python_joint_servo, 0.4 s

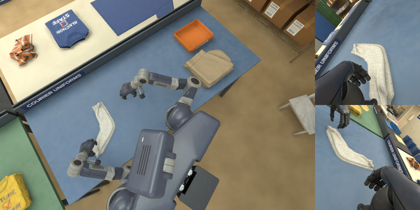R joints 76 65 -79 107 80 -71 -19, 449 -243 956, 0 0 -100, 71 70 0, 44, tips 15 17 124, 21 76 125, 4 76 125, -13 77 122, -28 79 109. L joints -24 23 41 103 21 -106 -65, 454 158 875, 2 1 -100, -55 84 0, 44, tips 15 -17 124, 21 -76 126, 4 -76 125, -13 -77 121, -27 -79 109. Torso joints 582. Base. Camera 44 10 2016, 19 -27 -94, -83 -55 -1
right.servo_j([1.319, 1.128, -1.384, 1.875, 1.390, -1.244, -0.330])
right.gripper.move(0.044)
right.move_thumb(0.015, 0.017, 0.124)
right.move_index(0.021, 0.076, 0.125)
right.move_middle(0.004, 0.076, 0.125)
right.move_ring(-0.013, 0.077, 0.122)
right.move_little(-0.028, 0.079, 0.109)
left.servo_j([-0.425, 0.396, 0.715, 1.797, 0.366, -1.852, -1.133])
left.gripper.move(0.044)
left.move_thumb(0.015, -0.017, 0.124)
left.move_index(0.021, -0.076, 0.126)
left.move_middle(0.004, -0.076, 0.125)
left.move_ring(-0.013, -0.077, 0.121)
left.move_little(-0.027, -0.079, 0.109)
torso.move(0.582)
base.move(0.000, 0.000, 0.000)

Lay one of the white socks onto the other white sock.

right.servo_j([1.561, 1.117, -1.376, 1.978, 1.473, -1.317, -0.417])
right.move_ring(-0.012, 0.077, 0.122)
right.move_little(-0.028, 0.078, 0.109)
left.servo_j([-0.371, 0.433, 0.677, 1.706, 0.395, -1.915, -1.300])
torso.move(0.580)
